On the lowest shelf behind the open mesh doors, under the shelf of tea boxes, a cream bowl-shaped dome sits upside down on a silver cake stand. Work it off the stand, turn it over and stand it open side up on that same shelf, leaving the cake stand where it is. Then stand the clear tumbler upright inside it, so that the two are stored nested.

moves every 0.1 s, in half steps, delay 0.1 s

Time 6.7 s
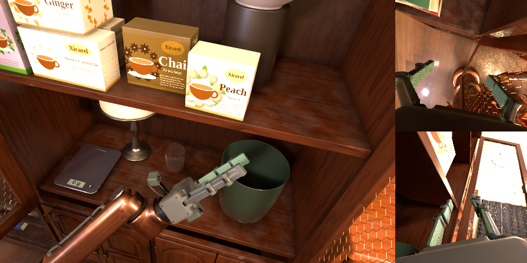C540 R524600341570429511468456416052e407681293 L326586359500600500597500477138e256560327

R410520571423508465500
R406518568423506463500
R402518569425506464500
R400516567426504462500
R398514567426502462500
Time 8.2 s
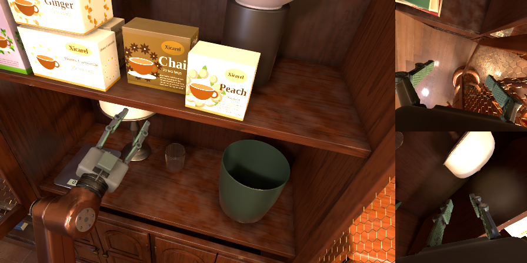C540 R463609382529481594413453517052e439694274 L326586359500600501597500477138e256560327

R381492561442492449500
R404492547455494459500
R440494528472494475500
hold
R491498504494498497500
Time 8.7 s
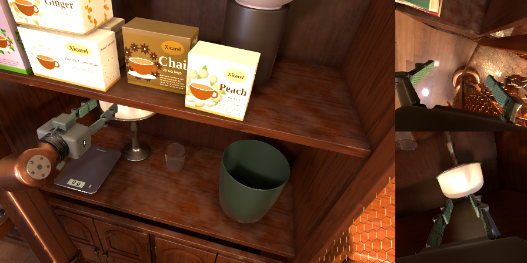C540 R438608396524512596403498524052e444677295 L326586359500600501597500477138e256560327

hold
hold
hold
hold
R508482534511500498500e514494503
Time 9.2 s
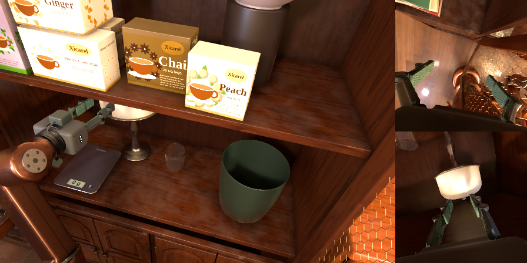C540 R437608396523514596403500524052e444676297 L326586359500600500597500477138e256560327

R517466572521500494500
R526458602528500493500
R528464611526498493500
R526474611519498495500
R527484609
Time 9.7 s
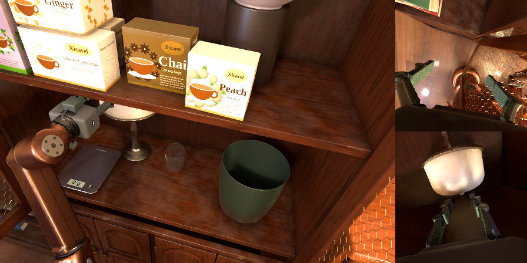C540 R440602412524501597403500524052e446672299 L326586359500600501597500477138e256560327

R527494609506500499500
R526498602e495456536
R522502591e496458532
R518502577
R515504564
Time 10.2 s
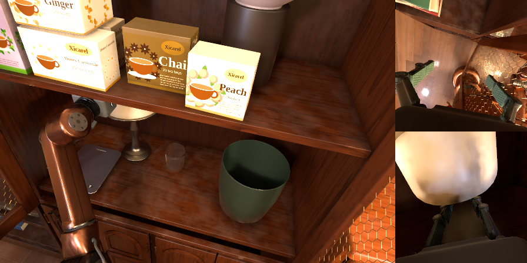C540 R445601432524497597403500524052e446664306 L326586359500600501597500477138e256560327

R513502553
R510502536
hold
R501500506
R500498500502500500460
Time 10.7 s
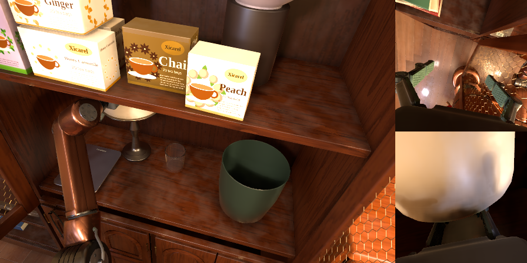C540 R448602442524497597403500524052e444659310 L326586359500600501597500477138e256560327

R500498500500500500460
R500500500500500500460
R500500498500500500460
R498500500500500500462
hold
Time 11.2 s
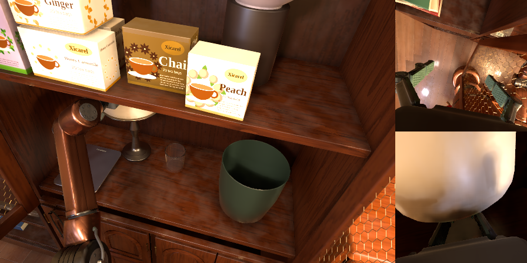C540 R448602442524497597403500524026e444659310 L326586359500600500597500477138e256560327

R500500500
hold
hold
hold
hold
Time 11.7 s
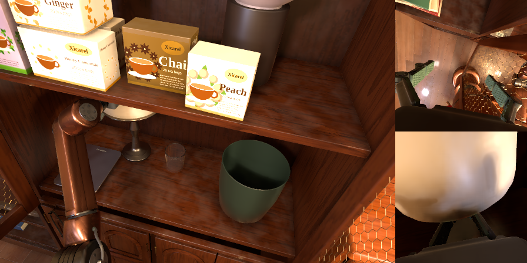C540 R448602442524497597403500524023e444659310 L326586359500600500597500477138e256560327

R500496500
R500492500
hold
hold
R500492498
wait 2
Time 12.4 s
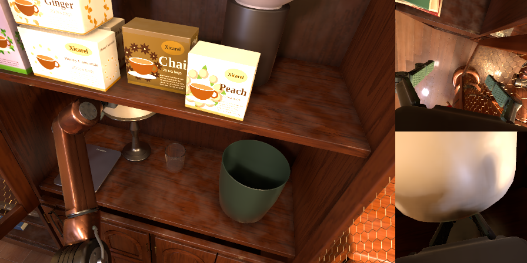C540 R448601442524497597403500524023e444658311 L326586359500600500597500477138e256560327

hold
R520496481
R541494465
R569494444500504500500
R586494430500506500500
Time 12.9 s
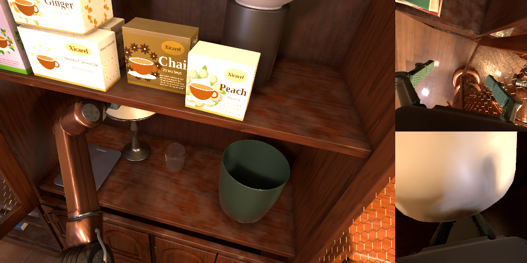C540 R451600439524497597403500524023e446659309 L326586360500600500597500477138e256560327

R592498421500510500500e561530454
R591498415502512500500e560530450
R584498408502512500500e556534447
R573498400502512500500
R559498389500512500500
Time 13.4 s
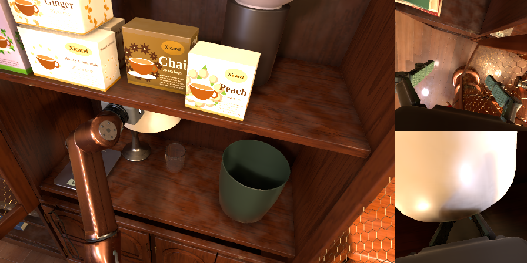C540 R469600423530497595405500530023e458665300 L326586359500600500597500477138e256560327

R548496383500512500500
R539496379500512500500
R532498380500512498500
R523504388497512493500
R514510403495510485500e531526443
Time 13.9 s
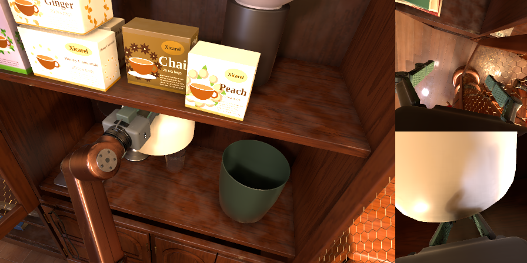C540 R478600399537497593407500537023e465673289 L326586359500600500597500477138e256560327

R500518435489508473500e536514450
R485528469485504463500e539504456
R477534494481502458500
R473538505480500454500
R473538505478500453500
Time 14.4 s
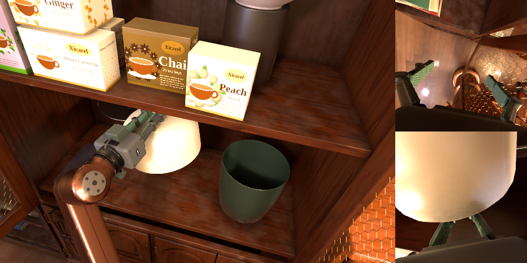C540 R477605389540496591411523540023e472676279 L326586359500600500597500477138e256560327

R473538505478498453500
R473538505478498453500
R473536505478498453500
R473536505478500453500
R473536503478500453500
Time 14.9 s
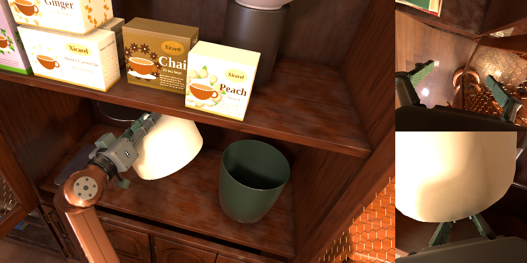C540 R471613390539497592425557533023e479674274 L326586359500600500597500477138e256560327

R473538503478498453500e535478484
R475540504478498453500e536476482
R477540502480498452500e536476482
R477540502480498452500e531476485
R480542500480498452500e529478485
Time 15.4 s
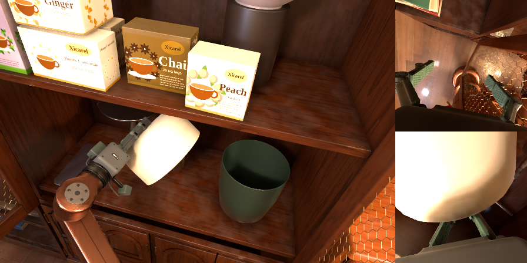C540 R466621391538498593448582523023e485670271 L326586359500600500597500477138e256560327

R480542500478498453500e527476489
R480544498478498453500e525476488
R480542496478498453500e524476490
R482544497480498454500e524476490
R485544495480498452500
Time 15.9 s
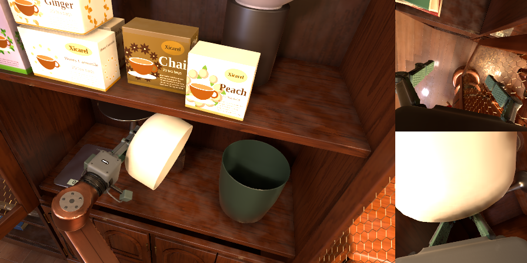C540 R462630391536499593479597509023e490665268 L326586359500600501597500477138e256560327

R485544495480498452500
R485544495478498451500
R485544495478498453500
R485544495480496454500
R487546494480496452500
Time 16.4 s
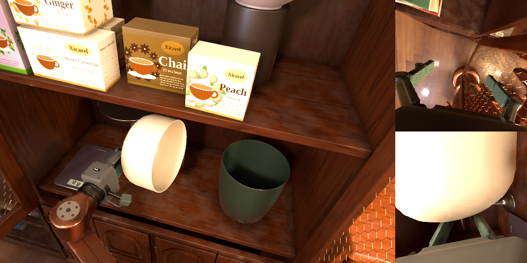C540 R459639390535500594512599495023e494661267 L326586359500600500597500477138e256560327

R487546492480496452500
R489546492482498452500
R489546492482498452500e513478498
R492546490482496452500
R492544490483496450500
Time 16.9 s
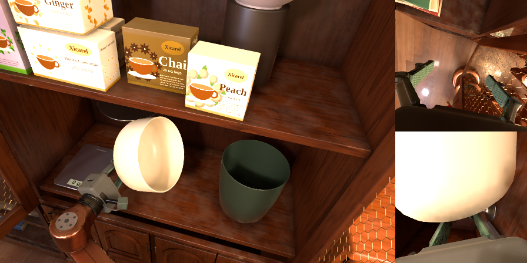C540 R457648389533501594541590485023e497658266 L326586359500600500597500477138e256560327

R492544488482496452500
R494544489485496450500
R496546489484496452500
R496546487485494450500
R498546487485494450500
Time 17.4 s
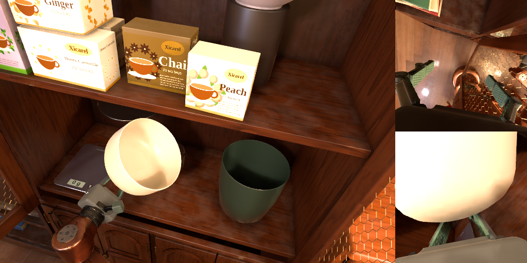C540 R455659387530500595572565477023e499655265 L326586359500600500597500477138e256560327

R498544487485494450500
R498544487485494450500e510482500
R498544487484494452500e508484499
R498544487487494451500e508484501
R496546489486494453500
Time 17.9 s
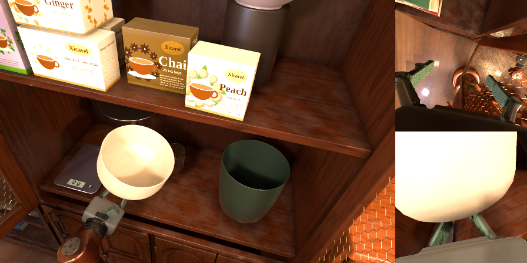C540 R455667384527500596589537475023e501652264 L326586359500600500597500477138e256560327

R490552498486496453500
R483562513486496457500
R468568539490496468500
R458570561494498479500
R451568576
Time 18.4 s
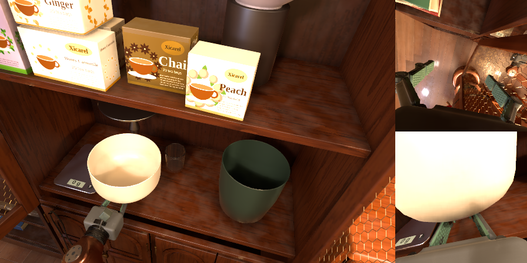C540 R452680387524501597597503476023e500652266 L326586359500600501597500477138e256560327

R449562576e433544567
R463542556
hold
hold
hold
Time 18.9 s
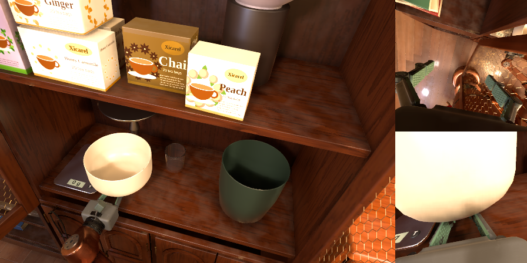C540 R444690399524501597597500476023e488661278 L326586359500600501597500477138e256560327

hold
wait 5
R502514511
R505532519
R505538519
R502534511
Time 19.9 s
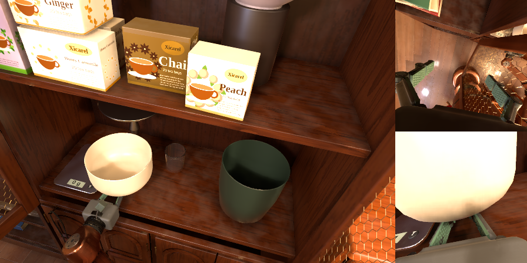C540 R444692400524501597597500476023e487661278 L326586359500600501597500477138e256560327

hold
R498508500
hold
hold
R500504500498500500540
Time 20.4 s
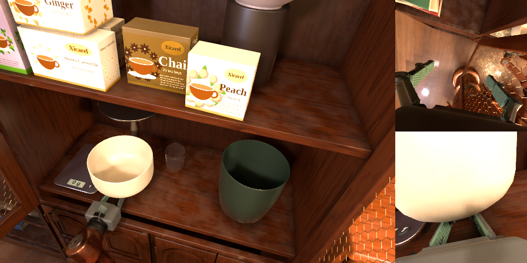C540 R445696401524500597597500476023e485663279 L326586359500600501597500477138e256560327

R500504500498500500540
R500504500498500500540
R498504500498500500540
R498504500498498500538
hold
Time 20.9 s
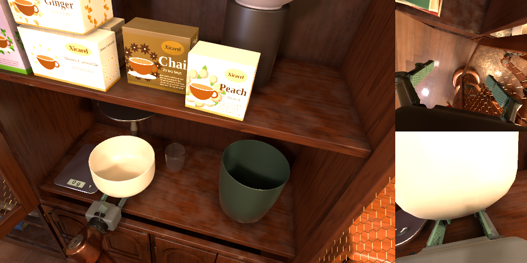C540 R445696402524501597597500476047e485663279 L326586359500600500597500477138e256560327

hold
hold
hold
hold
R497504495
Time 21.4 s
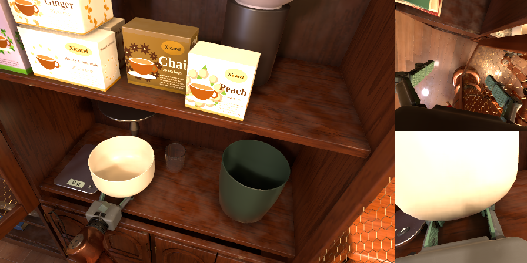C540 R445696402523501597597500477072e486663279 L326586359500600500597500477138e256560327

R492504478
R488502455
R481500427
R477500406e526504456
R475498392e527506450
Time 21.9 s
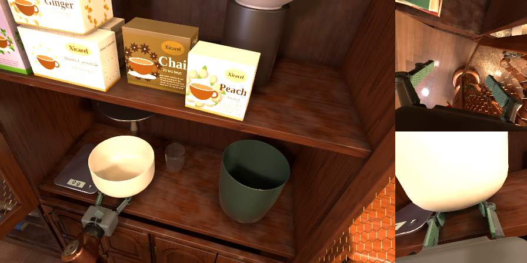C540 R443696397523501597597500477074e487664276 L326586359500600500597500477138e256560327

R474500385e524510447
R473498381e520514445
R472498385e516514446
R481496417
R490496455502502500500
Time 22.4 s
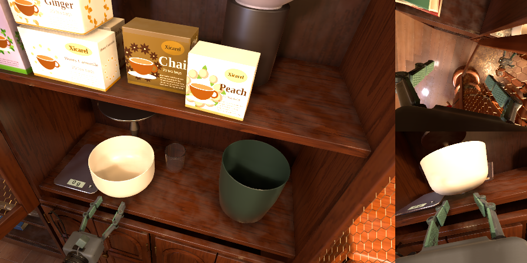C540 R438695372523502597597500477074e492665266 L326586359500600500597500477138e256561327

R497498485
hold
hold
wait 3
R500502498
hold
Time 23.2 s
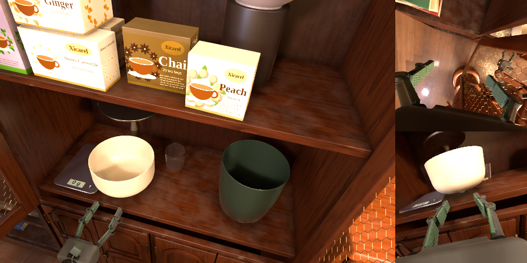C540 R437695369524501597597500476073e492666263 L326586359500600500597500477138e256560327

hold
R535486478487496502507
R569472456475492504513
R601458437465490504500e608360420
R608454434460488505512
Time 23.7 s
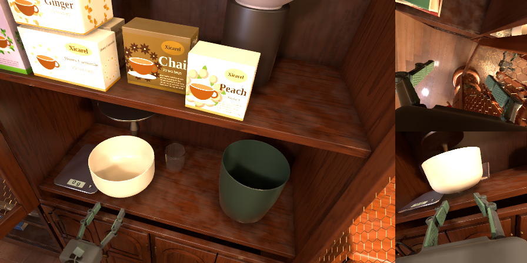C540 R439695367523504597597500477076e497662259 L326586360500600500597500477138e256560327

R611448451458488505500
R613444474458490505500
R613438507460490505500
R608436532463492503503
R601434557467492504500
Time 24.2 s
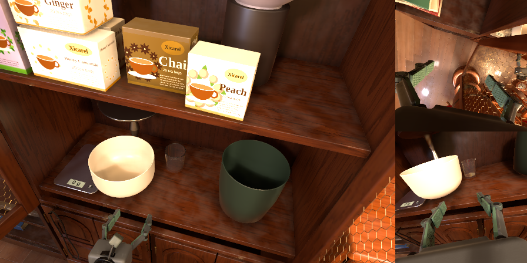C540 R464684358514535593599498486091e515626243 L326586359500600501597500477138e256560327

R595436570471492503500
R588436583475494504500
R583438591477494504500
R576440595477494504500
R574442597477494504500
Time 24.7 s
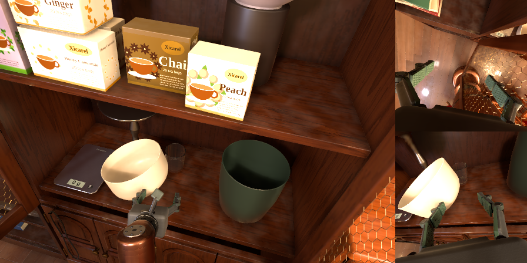C540 R483672372508553584600498492094e516605243 L326586359500600501597500477138e256560327

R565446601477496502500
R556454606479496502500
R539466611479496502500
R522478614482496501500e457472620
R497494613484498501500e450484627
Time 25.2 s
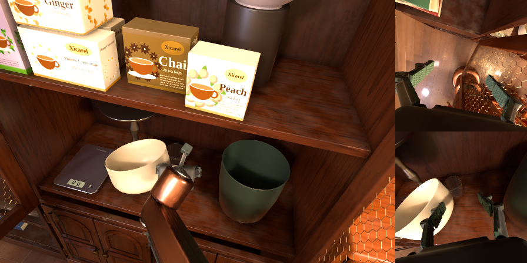C540 R496661393503565576600500497094e512597258 L326586359500600501597500477138e256560327

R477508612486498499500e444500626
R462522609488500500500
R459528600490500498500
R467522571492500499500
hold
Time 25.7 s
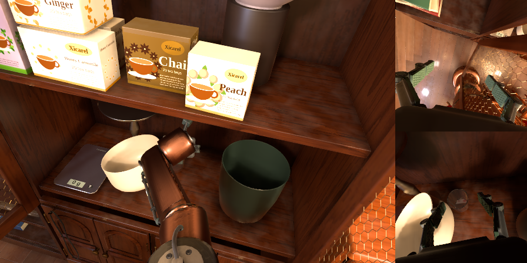C540 R493662416500572569600501499094e501597283 L326586360500600501597500477138e256560327

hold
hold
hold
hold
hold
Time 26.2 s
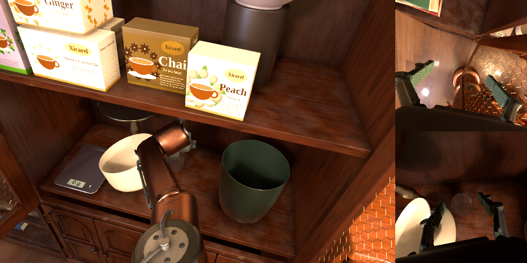C540 R491663421500574568600500499094e497598288 L326586359500600501597500477138e256560327

R502498498500502498497
R517486495504506491500
R528470489507514483483
R518444471511520476500
R493426452514524470473
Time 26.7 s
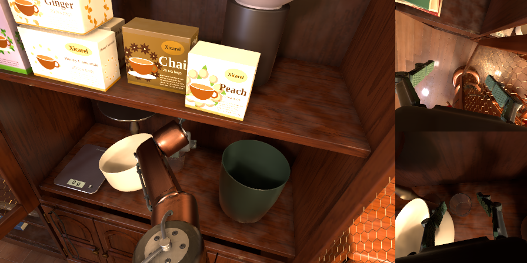C540 R493662420505573569600496496087e498598287 L326586360500600500597500477138e256560327

R465416439514526466500
R445420433515526464479
R423440435514526466500
R403464439514526466492
R386488446514524468500e463508558
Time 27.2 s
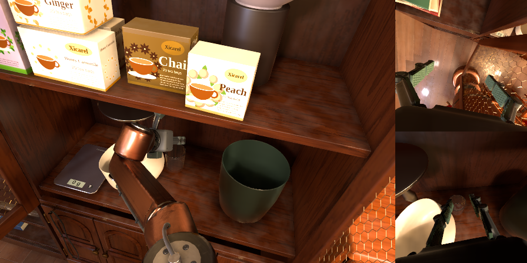C540 R488649410530563571595477480051e501594281 L326586359500600500597500477138e256560327

R384506454513522472500e449516576
R414510468508516481500
R453508481
hold
hold
